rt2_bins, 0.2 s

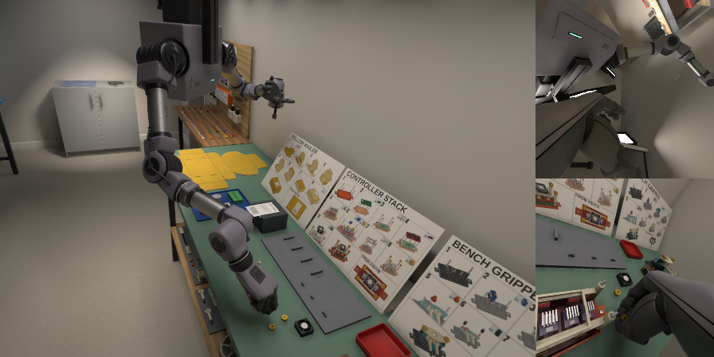R 530 -519 44, 0 -1 -100, 99 -10 0, 6, tips 15 36 123, 21 55 125, 5 60 125, -11 40 63, -27 38 57. L 358 107 477, 74 -64 18, 66 65 -39, 96, tips 15 12 123, 26 -105 124, 5 -106 125, -16 -106 122, -40 -102 103. Base. Camera 694 -1106 727, -26 86 -44, 95 32 7

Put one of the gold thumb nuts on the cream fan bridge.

0 127 130 153 129 128 131 255 128 128 128 128 128 128 128 127 128 128 128 127 128 128 127 128 128 128 128 128 128 0 128 128 128 128 128 128 128 128 128 128 128 128 128 128 128 128 128 128
